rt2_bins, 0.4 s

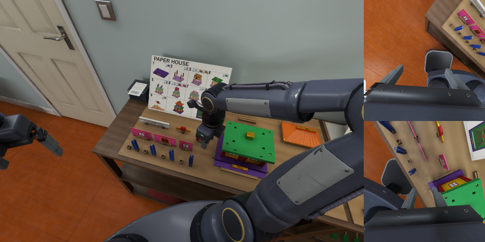R 335 -211 193, 0 0 -100, 58 -81 0, 42. L 324 278 362, 0 0 -100, 0 -100 0, 110. Base. Camera 44 -22 726, 60 -18 -78, -29 -96 0

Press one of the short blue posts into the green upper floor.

0 129 162 100 129 128 182 158 128 128 128 128 128 128 0 128 128 128
